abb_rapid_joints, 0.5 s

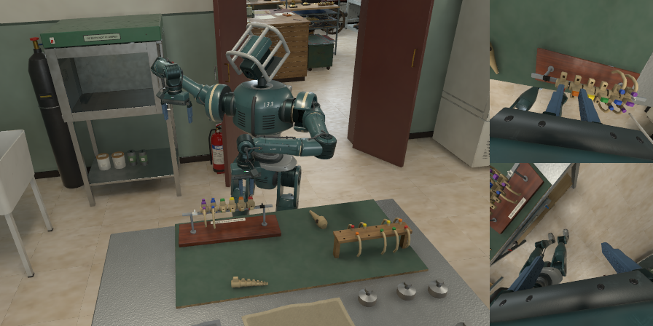R joints 0 118 33 123 -48 98 -136, 289 -301 414, 0 0 -100, 0 -100 0, 110. L joints 87 27 -81 92 90 -97 94, 476 84 229, -2 -3 -100, 48 -88 1, 28. Torso joints 493. Base. Camera 1677 571 1079, -81 -33 -49, -36 93 -3
T_ROB_R: MoveAbsJ [-0.3,118.4,33.2,122.5,-48.3,98.3,-135.5], vmax, fine, tool0;
T_ROB_R: g_MoveTo 110.0;
T_ROB_L: MoveAbsJ [87.3,26.6,-81.2,91.6,89.7,-96.8,93.8], vmax, fine, tool0;
T_ROB_L: g_MoveTo 28.1;
Set_torso [493.5];
Set_base [0.0,0.0,0.0];

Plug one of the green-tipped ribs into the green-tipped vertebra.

T_ROB_R: MoveAbsJ [-0.3,118.5,33.3,122.5,-48.3,98.4,-135.5], vmax, fine, tool0;
T_ROB_L: MoveAbsJ [85.0,50.2,-81.9,101.8,89.1,-94.9,80.7], vmax, fine, tool0;
